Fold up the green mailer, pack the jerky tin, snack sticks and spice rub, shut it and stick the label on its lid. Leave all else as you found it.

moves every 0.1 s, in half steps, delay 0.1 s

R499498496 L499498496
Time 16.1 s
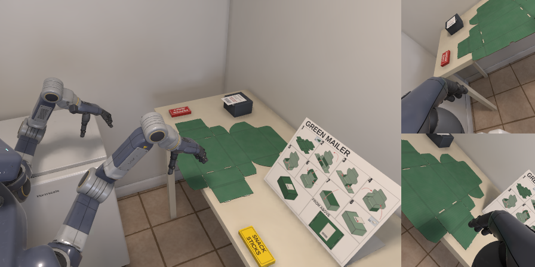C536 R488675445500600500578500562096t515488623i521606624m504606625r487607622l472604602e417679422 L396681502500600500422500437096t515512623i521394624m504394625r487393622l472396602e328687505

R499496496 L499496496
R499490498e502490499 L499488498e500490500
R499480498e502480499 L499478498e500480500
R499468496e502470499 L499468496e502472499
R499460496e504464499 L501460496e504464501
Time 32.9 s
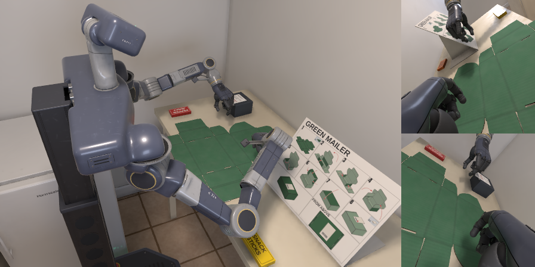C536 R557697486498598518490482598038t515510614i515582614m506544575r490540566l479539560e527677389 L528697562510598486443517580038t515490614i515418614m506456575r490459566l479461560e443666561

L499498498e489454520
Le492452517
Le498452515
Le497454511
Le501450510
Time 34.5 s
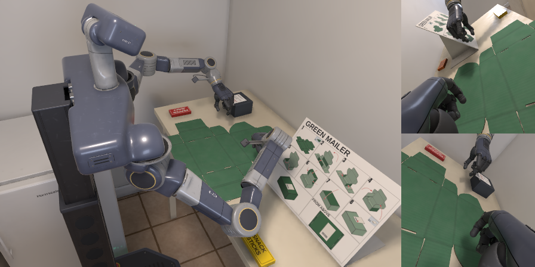C536 R557697486498598518490482598038t515510614i515582614m506544575r490540566l479539560e528676388 L528697562510598486443518580038t515490614i515418614m506456575r490459566l479461560e439638568

hold
hold
hold
hold
R494520500t500497505i500504506e498504499 L495520497t500502505i500496506
R492540500t500498505 L491540496e499536498
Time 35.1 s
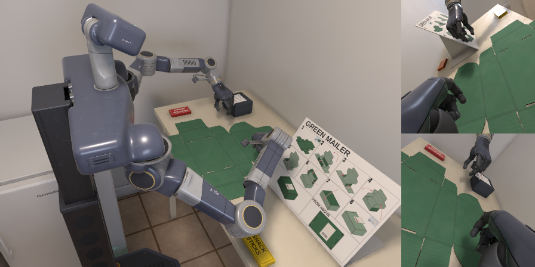C536 R557697486498598518490482598038t515510614i515582614m506544575r490540566l479539560e530671385 L528697562510598486443518580038t515490614i515418614m506456575r490459566l479461560e439638568

R489548499 L489548497
R489548499t500499502 L491548498t500501502
R489548499 L491548498t500502501
R490548501 L491548496
R490546501 L489546497e503522495
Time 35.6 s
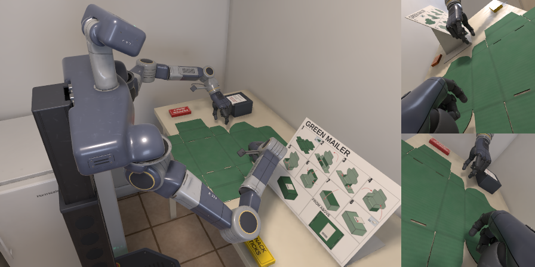C536 R555710486498598518490482598042t516508619i515586620m506544575r490540566l479539560e527677384 L526710562510598486443518580042t516492619i515414620m506456575r490459566l479461560e438647568

R491544498 L491544498e502518493
R493526498 L494526500
R498508499 L497508497
hold
Rt501498501
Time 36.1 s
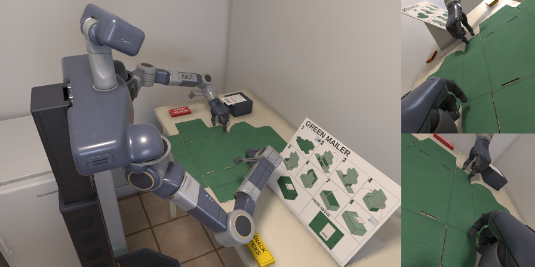C536 R553718487499598518490482598042t514508619i515586620m506544575r490540567l479539560e524681385 L524718562511598486443517580043t514493619i515414620m506456575r490459566l479461560e438651567

R498506501 L501506496
R493504512 L506504484
R488502524 L509500473t501501501
R490502522t501499500 L507500475
R495502510 L504500484
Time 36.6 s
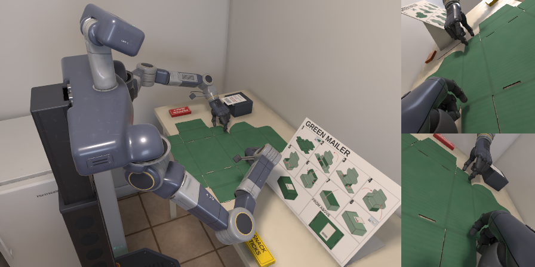C536 R552717489499599517490483598044t514506620i515586620m506544575r490540567l479539560e525680387 L525717560510599487443517580044t514494619i515414620m506456575r490459566l479461560e438651567

R493494506 L502492487
R495482505t502503500e509488502 L501482487t502497500
R494470508 L502470487t502496499
R492462509t502506499 L503462482t502495499
R486456516 L505456474t502494499e501474504
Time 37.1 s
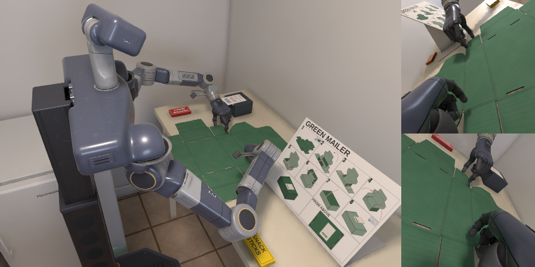C536 R552714491498599517490483598048t514502620i515586620m506544575r490540567l479539560e526678387 L526714558510599487442517580047t514497620i515414620m506456575r490459566l479461560e437649568

R485452527t503508499 L508452464t502493499
R479454543t503509499 L517454449t502492498
R474462555t503507499i500498496 L522464438t503493499i500502496
R471484560505500503500t502512499i500494500m500500499r500500499l500500499 L522484433493500498500t502488499i500506500m500500499r500500499l500500499e512496499
R473510560511500503500t502512498i500493500m500500497r500500497l500500498 L523508435488500495500t502488499i500507500m500500497r500500497l500500498e512514497
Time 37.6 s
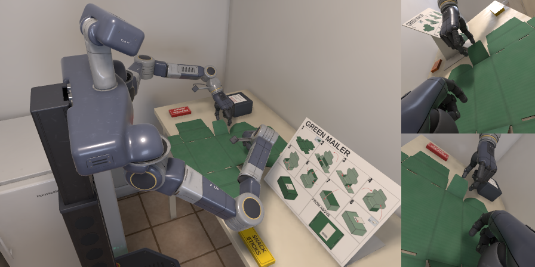C536 R549702498499599517490483598047t513503620i515586620m506544575r490540567l479539560e531671393 L529702550510599488442516580046t513497620i515414620m506456575r490459566l479461560e437642569

R477540550522498504500t502511498i500494500l500500497 L518538445480500489500t502489498i500506500l500500497
R486560537531500506500t501504499i500495499m500500497r500500497 L512558463472500481500i500505498m500500497r500500497
R492560523537500504500t500494502i501496499m500500497r500501498l500500498 L507558479469500478500t500506502i500504499m500500497r500500498l501500498
R492546517541500505500t499493502i500499500m500500497r500501498l500501498e441572484 L503546482466500476500m500500497r500499498l501499498
R488534508540500503500t500496501i500502500 L499536482469500478500t500502500i501500500e490598463
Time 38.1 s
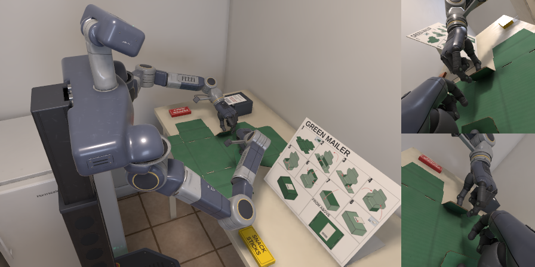C536 R544709511496593535490464593026t516519617i515577619m506544571r490540563l478539557e525682397 L534709538521593471445536576026t516481617i515423618m506456571r490459563l478461557e437655566

R490530501534502503500t501497500i500502500l501500500 L494530487474500481500t500501500e499590461
R498492492515502502500t500496500i500503500m500500501r500500501 L493494498489500491500t503503500i500497500m500500501r500500501l500500501e496532485
R506452484494500500500t503493502i500506501m500500504r500500502l500500502 L495452510505500505500t500507502i499493502m500500504r500501503
R512432476482500497500t500491502i500508501m500500505l500500502 L495430520513500511500t502511502i499491502m500500505r500502503l500500503
R510432470479500498500t497493502r500500502 L491428527518500512500t498510502i500492502m500500504r500501503l500500502
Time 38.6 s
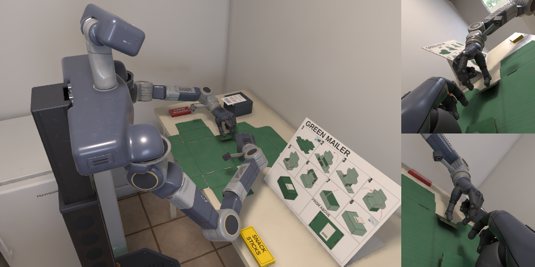C536 R543709512494585553491447584033t516514618i516580619m506544570r490541563l479540556e517690394 L533709537531585457450553569031t517484618i516421619m506456570r490459563l479460556e434667562

R509440458477500498500i499504501r500500502l500500502 L481438535520500513500t498506501i500496500e495428526
R501452446476500496500e538448473 L465450537519500515500t496502500l500501501
R474470437480500497500t500499500r500499501l500500501e517468458 L438470524516500512500t497500500
R441486434485500498500t502500500r500499501l501499501e494492452 L415486508513500509500t501500499
R423496435487498499500e481508449 L401498495510500507500t502500500l500500501
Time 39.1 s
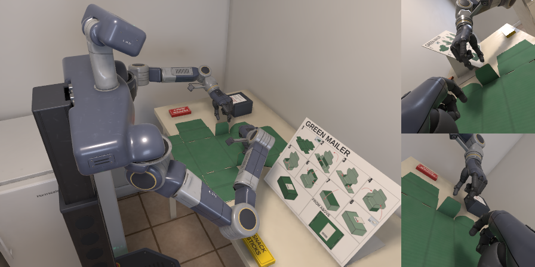C536 R543696499497594534491465593043t513507620i515587620m506544574r490541565l478540559e527678386 L525695546520594473445534576044t513493620i515414620m506456574r491460565l479460559e428651568

R418500438490498501500e477512455 L399500489508500506500
R420502440490500501500e475512455 L401502489506500507500
R420504440489500499500e473512456 L404502490506502507500
R420504440491498498500e471512458 L404502490506502507500
R420502440492498500500e470512461 L401502489508500506500
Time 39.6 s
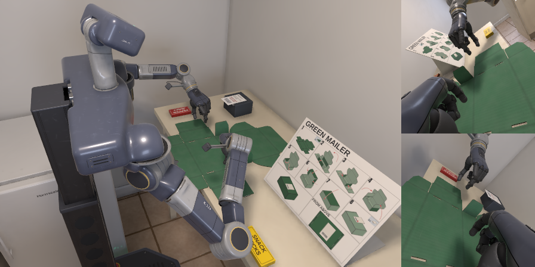C536 R522696482498597525490475596043t515507620i515587620m506544574r490540566l479539560e520681373 L498696545515597480443524578044t515493620i515413620m506456574r490460566l478460560e403646566

R420502440490500501500e469510463 L401502489508500506500
R426502444490500501500e472506466 L407502489505500505500
R453500466 L443500491503500503500
R484500488 L482500497
hold
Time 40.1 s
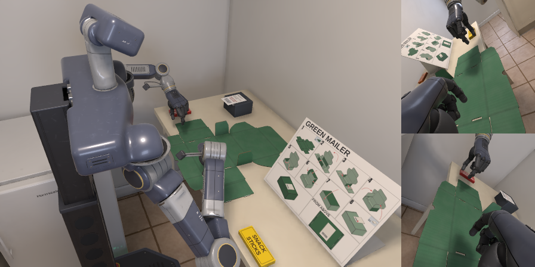C536 R503696468498598518490482598043t515507620i515587620m506544574r490540566l479539560e512683363 L474696543511598486442518579044t515493620i515413620m506456574r490460566l478460560e382643556

hold
R499500498
hold
L495496495
L495496495
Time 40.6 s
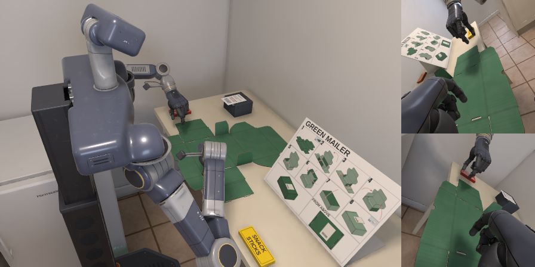C536 R504696468498598517490482598043t515507620i515587620m506544574r490540566l479539560e512683363 L475697543510598486442517579044t515493620i515413620m506456574r490460566l478460560e383643557

hold
hold
hold
hold
R497520497 L499520496
